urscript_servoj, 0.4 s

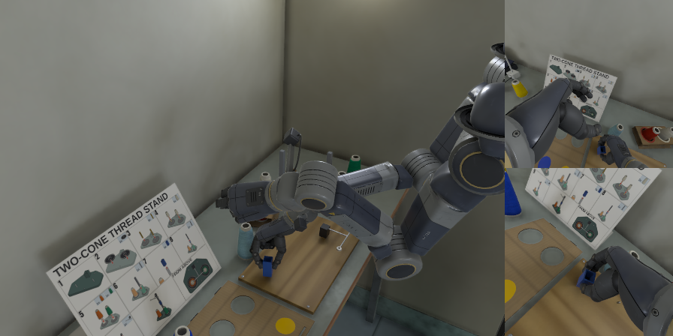R joints -34 36 -19 49 -1 -46 41, 505 201 49, -7 23 -97, 95 31 1, 18, tips 15 30 124, 24 62 125, 6 63 125, -10 40 62, -21 39 56. L joints -1 25 39 117 22 -94 22, 501 301 320, 43 -56 -71, -80 -60 0, 57, tips 15 -10 124, 24 -83 126, 6 -83 125, -10 -40 66, -22 -39 59. Torso joints 682. Base. Camera 78 919 865, 47 -71 -53, -84 -54 -2
servoj([-0.6004, 0.6315, -0.3303, 0.8615, -0.0164, -0.8013, 0.7099]) # right
rq_move(207) # right
set_thumb([0.015, 0.030, 0.124]) # right
set_index([0.024, 0.062, 0.125]) # right
set_middle([0.006, 0.063, 0.125]) # right
set_ring([-0.010, 0.040, 0.062]) # right
set_little([-0.021, 0.039, 0.056]) # right
servoj([-0.0185, 0.4381, 0.6840, 2.0398, 0.3880, -1.6462, 0.3808]) # left
rq_move(103) # left
set_thumb([0.015, -0.010, 0.124]) # left
set_index([0.024, -0.083, 0.126]) # left
set_middle([0.006, -0.083, 0.125]) # left
set_ring([-0.010, -0.040, 0.066]) # left
set_little([-0.022, -0.039, 0.059]) # left
set_torso([0.682])
set_base([0.000, 0.000, 0.0000])

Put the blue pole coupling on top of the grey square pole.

servoj([-0.5943, 0.6316, -0.3280, 0.9133, -0.0100, -0.8525, 0.6981]) # right
rq_move(246) # right
set_thumb([0.017, 0.052, 0.116]) # right
set_index([0.022, 0.051, 0.121]) # right
set_middle([0.006, 0.053, 0.121]) # right
set_ring([-0.010, 0.041, 0.057]) # right
set_little([-0.021, 0.040, 0.053]) # right
rq_move(102) # left
set_thumb([0.015, -0.011, 0.124]) # left
set_index([0.024, -0.083, 0.125]) # left
set_little([-0.021, -0.039, 0.059]) # left
set_base([0.000, 0.000, -0.0001])
